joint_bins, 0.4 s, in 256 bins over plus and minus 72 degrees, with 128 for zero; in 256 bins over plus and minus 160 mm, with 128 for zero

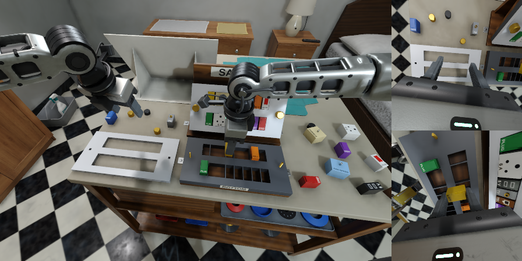R joints 86 41 -101 108 -97 78 -7, 412 -154 98, 0 -1 -100, 96 -28 0, 43. L joints 91 40 -94 102 77 -72 41, 507 127 179, 31 -13 -94, -39 -92 0, 62. Torso joints 435. Base. Head -8 48. Camera 118 -11 506, 66 -9 -75, -14 -99 0

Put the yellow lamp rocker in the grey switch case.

124 107 130 107 128 127 127 76 128 128 128 128 128 128 128 145 128 128 128 128 128 128
